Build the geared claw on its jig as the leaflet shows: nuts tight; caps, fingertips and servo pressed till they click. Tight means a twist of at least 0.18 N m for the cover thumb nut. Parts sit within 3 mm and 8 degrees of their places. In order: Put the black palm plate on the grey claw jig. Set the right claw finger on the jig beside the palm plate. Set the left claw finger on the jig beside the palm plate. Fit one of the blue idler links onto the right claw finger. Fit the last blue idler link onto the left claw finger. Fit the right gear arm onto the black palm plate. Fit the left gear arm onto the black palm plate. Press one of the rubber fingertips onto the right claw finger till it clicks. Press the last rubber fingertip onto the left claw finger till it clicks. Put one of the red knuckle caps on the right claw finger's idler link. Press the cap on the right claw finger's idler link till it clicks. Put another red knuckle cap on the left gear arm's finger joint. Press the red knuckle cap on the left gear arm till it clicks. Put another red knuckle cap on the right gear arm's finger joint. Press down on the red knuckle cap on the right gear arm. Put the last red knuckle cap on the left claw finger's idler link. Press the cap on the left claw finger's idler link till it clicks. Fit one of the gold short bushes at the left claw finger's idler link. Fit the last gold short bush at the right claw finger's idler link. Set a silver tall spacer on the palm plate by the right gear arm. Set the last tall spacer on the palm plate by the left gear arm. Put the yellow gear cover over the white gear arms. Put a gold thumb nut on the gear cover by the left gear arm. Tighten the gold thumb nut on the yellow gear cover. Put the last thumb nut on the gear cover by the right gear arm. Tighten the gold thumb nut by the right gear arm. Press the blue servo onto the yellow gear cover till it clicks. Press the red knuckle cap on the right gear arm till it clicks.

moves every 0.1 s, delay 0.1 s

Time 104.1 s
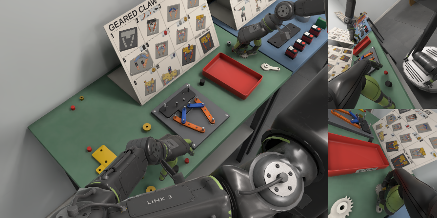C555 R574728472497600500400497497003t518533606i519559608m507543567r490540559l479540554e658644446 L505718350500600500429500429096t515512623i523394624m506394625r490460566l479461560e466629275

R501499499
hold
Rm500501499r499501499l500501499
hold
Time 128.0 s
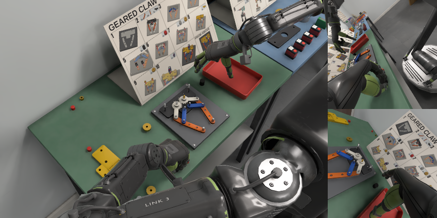C555 R539710432500600500404500527096t515488623i523606624m507606625r490540566l479539560e632647455 L506725350500600500429500429009t515465624i524441625m507439625r490460562l479460556e466635276

hold
Lr500500497l500500498
Rt500505501i500492501m500494500 L501497500
Rt500512501i500484501m500488500 L501487500r500499497l500499498e503500493
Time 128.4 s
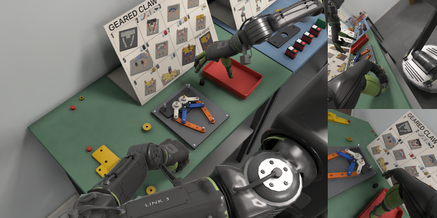C555 R539710432500600500404500527096t515488623i523605624m507606625r490540566l479539560e632647455 L506725350500600500429500429009t515465624i524442625m507440625r491460559l479460554e466635276

Rt500513501i500486501m500488500 L502477502500501500500e505499488
Rt500513500i500488500m500488500e500500500 L507471508500506500500e501500497
Rt500512500i500488500m500488500 L513470516500511500500r499499499l500499498e495497514
Rt500513500i500489500m500488500 L520479526501516500500
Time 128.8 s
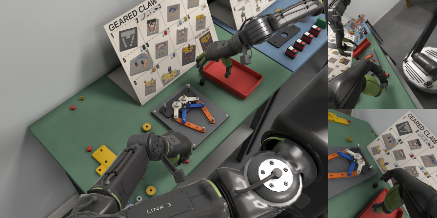C555 R539710432500600500404500527070t515504624i523587626m506591625r490540566l479539560e632647455 L508715352500600500425500434009t515465624i524442625m507440625r491459557l479459552e467635273

Rt500513500i500488500m500488500 L526490534501521499500
Rt500511500i500488500m500488500 L528497537501523499500t501487496r500499499
Rt500510500i500493500m500488500 L528499538502523499500t501486495i499506498m499508497
Rt500509500i500494500m500495500 L529499537502523499500t501484494i499507498m499509496r500498499e504507565
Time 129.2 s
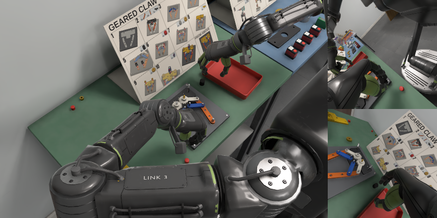C555 R539710433500600500404500527036t515520624i523570626m506573625r490540566l479539560e632647455 L520711370501600502406502465009t515465624i524442625m506440625r490458556l478458551e462636302

Rt500503500m500495500 L529499537501523499500e509508563
Rt500503500m500496500 L528500536501522499500m500510496e515512560
Rt501508499i500495499m500494499r500500499l500500499 L527501533501520498500e518512553
R500499499t500502500i501500500m500499500r500501500l500499500 L520504525502516499500
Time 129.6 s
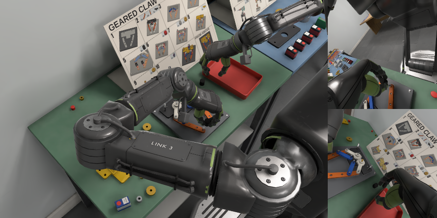C555 R539710433500600500404500527025t515527624i523566625m506567625r490540566l479539559e632647455 L533711386504600501400504498008t516464624i524443625m506439626r490457556l478458551e468640329

Ri500501500r500500501 L513506516502511499500
Rr500500501 L506504507
L501500501500501500500t500490497i499504499m499508497
hold
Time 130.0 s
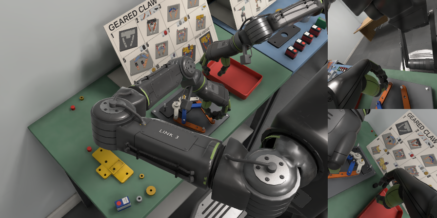C555 R539710433500600500404500527026t515527624i523567625m506568625r490540566l479538560e632647455 L536713391505600502400505508008t516464624i524442625m506439626r490457556l478458551e471643336

Rl500501500 L500499499
hold
hold
L499499498
R500499498 L498500498
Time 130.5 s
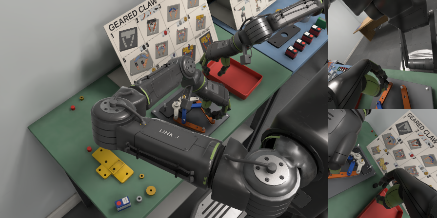C555 R539710433500600500404500527026t515527624i523567625m506568625r490540566l478539560e632647455 L536713391505600502400505508008t516464624i524443625m506439626r490457556l478458551e471643336

hold
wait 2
L501500498
L501502498
L500503498
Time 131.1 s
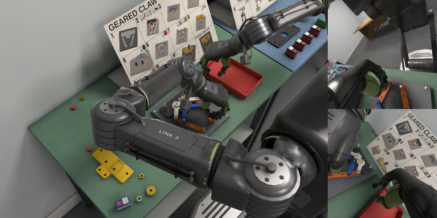C555 R539710433500600500404500527026t515527624i523567625m506568625r490540566l478539560e632647455 L536713391505600502400505508008t516464624i524443625m506439626r490457556l478458551e471644335

L500503499
L500502499
L500502498
L500502498
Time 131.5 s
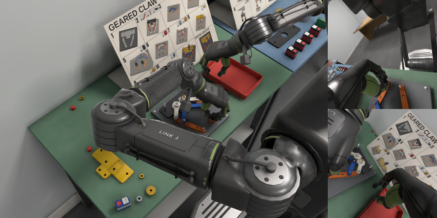C555 R539710432500600500404500527026t515527624i523567625m506568625r490540566l478539560e632647455 L536715391505600502400505508008t516464624i524443625m506439626r490457556l478458551e471645335

L500502499
L501501499
hold
hold
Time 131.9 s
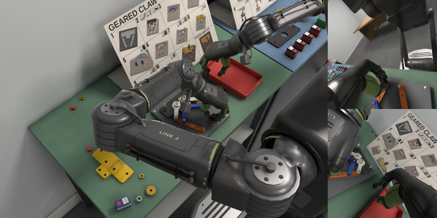C555 R539710432500600500404500527026t515527624i523567625m506568625r490540566l478539560e632647455 L536716390505600502400505508008t516464624i524443625m506439626r490457556l478458551e471645336

hold
L499502498t499490496m500508496
L498505498
L499506499
L499506499t499489497
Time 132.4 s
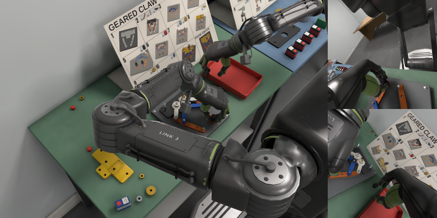C555 R539710432500600500404500527026t515527624i523567625m506568625r490540566l478539560e632647455 L536717390505600502400505508008t515465624i524443625m506440625r490457556l478458551e471646335

R499499499 L499506499t500487496i499505498m500509496
L499506499t500485495
L499507498i498505498m500510496
L499508498t500485495
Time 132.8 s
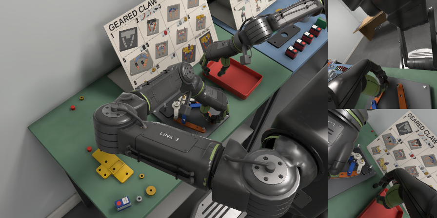C555 R539710432500600500404500527026t515527624i523567625m506568625r490540566l478539560e632647455 L536719390505600502400505508007t515464624i524444625m506440625r490457556l478458551e472647335

hold
hold
hold
hold
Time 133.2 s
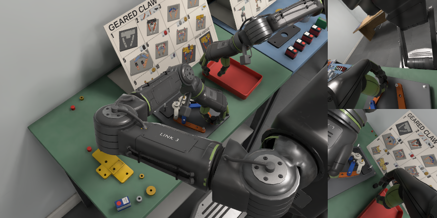C555 R539710432500600500404500527026t515527624i523567625m506568625r490540566l478539560e632647455 L536720390506600502400505508007t515464624i523444625m506440625r490457556l478458551e472648335

hold
L499504499
hold
L499505499
hold
hold
L499502499
L499501499
L499501499
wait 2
R489504502500494500500 Lt500493498i500503499m500505498
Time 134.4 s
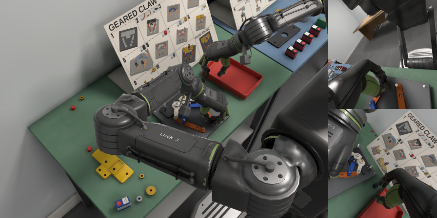C555 R539710432500600500404500527026t515527624i523567625m506568625r490540566l478539560e632647455 L536720390505600502400505508007t515464624i523444625m506440625r490457556l478458551e472648335

R479511504500488501500 Lt500501500i500501500m500501500
R480517504500487501500 Lt500502500i500498500m500498500
R488519502500490500500e486503501 L499499498t500504500i500496500m500496500
R495512500e492501501 L499488499t500504500i500495500m500496500e498489499
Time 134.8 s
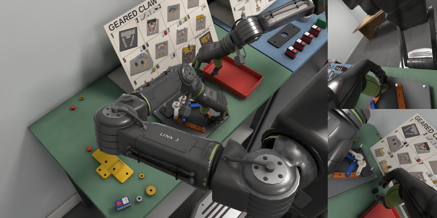C555 R532715434500600500401500513026t515527624i523567625m506568625r490540566l478539560e627648455 L536720390505600502400505508010t515466624i524443625m506438625r490457556l478458551e472648335

L496475498500499500500
L482473495500493501500
L467479491500487501500t500501500i500498500m500501500r500502502l500501502
L455488488500483500500t500501500i500498500m500501500r500501504l500501503e484489460
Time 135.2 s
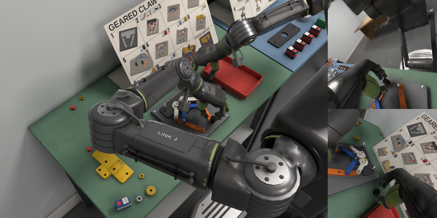C555 R531718435500600500400500509026t515527624i523567625m506568625r490540566l478539560e625648455 L530711389504600502400504501018t515470624i524438625m506434625r490457556l478458551e467641327

L451496487499481500500t500502500i500498500r500502507l501502506
L450500487499480501500i500498500l500500504
L450500488499480501500r500500504l500500502
L451499488500480501500m500499500r500500502l500500502e495495462
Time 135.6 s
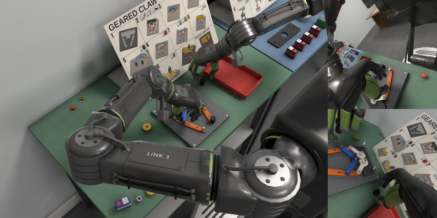C555 R531718434500600500400500509026t515527624i523567625m506568625r490540566l478539560e625648455 L511709384503600503403504476021t515471624i524436625m506435625r490459562l478460556e463639313

L451499487499480501500r500500502e497494465
L451499488499480501500e500497469
L450500488499480501500r500501501l500500501e501500472
L450500488499480501500r500501501e501497477
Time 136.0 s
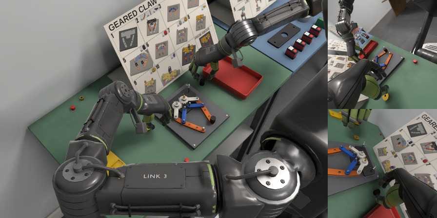C555 R531718434500600500400500509026t515527624i523567625m506568625r490540566l478539560e625648455 L489709379502600502415503447022t515471624i524435625m506434625r490459565l478460558e462638297

R501502499 L451502487499480501500l501500501e502500478
L451498488500481501500r500500501e502499482
L450498489499481501500
L450500488499480501500l500501501
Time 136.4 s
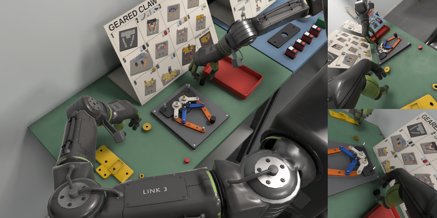C555 R531718434500600500400500509026t515527624i523567625m506568625r490540566l478539560e625649455 L463709372501600502438502422022t515472624i524435625m506434625r490460566l479460559e463637286

L452501489499480501500
L454508489499480501500
L460516490499482501500
L475522493500487501500e499508505
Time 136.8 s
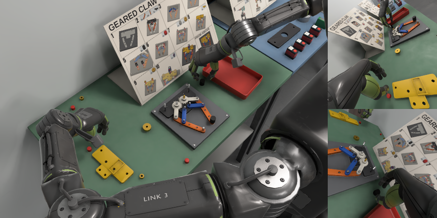C555 R531718434500600500400500509026t515527624i523567625m506568625r490540566l478539560e625649455 L442712367500600500465500406022t515472624i524435625m506434625r490460566l479461560e464639284

L490522497500493501500
L499513500
L501503500500499500500
L501499500
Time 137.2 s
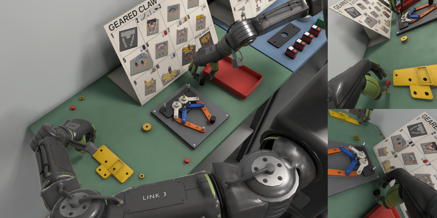C555 R531718434500600500400500509026t515527624i523567625m506568625r490540566l478539560e625649455 L437720366500600500474500404022t515472624i524435625m506434625r490460566l479461560e464641285

hold
hold
hold
L502498500
R501499500 L502498501
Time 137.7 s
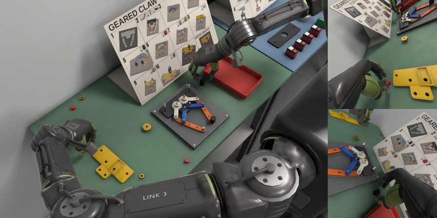C555 R531718434500600500400500509026t515527624i523567625m506568625r490540566l478539560e625649455 L437720366500600500474500403022t515472624i524435625m506434625r490460566l479461560e464642285

hold
hold
hold
R501504501501499500500
R501509501
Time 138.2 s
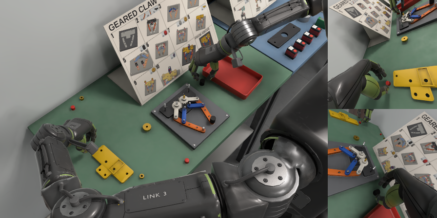C555 R531718434500600500400500509026t515527624i523567625m506568625r490540566l478539560e625649455 L437720366500600500474500403022t515472624i524435625m506434625r490460566l479461560e464642285

R501511500
R501509500
R501507500
R501505500
